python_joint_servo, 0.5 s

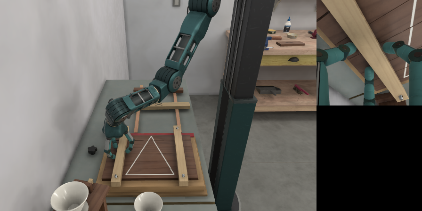R joints -46 34 59 -38 -104 -80, 440 287 78, -4 0 -100, -49 87 2, 53, tips 0 -34 152, 31 18 153, -30 17 152. Torso joints 811. Base. Camera 293 1033 739, -2 -86 -52, -100 3 -1
arm.servo_j([-0.805, 0.590, 1.031, -0.657, -1.817, -1.389])
arm.gripper.move(0.053)
arm.move_thumb(0.000, -0.034, 0.152)
arm.move_index(0.031, 0.018, 0.153)
arm.move_middle(-0.030, 0.017, 0.152)
torso.move(0.811)
base.move(0.000, 0.000, 0.000)

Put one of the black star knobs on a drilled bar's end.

arm.servo_j([-0.806, 0.587, 1.132, -0.675, -1.894, -1.451])
arm.gripper.move(0.054)
arm.move_thumb(0.000, -0.036, 0.152)
arm.move_index(0.030, 0.018, 0.152)
arm.move_middle(-0.030, 0.018, 0.152)
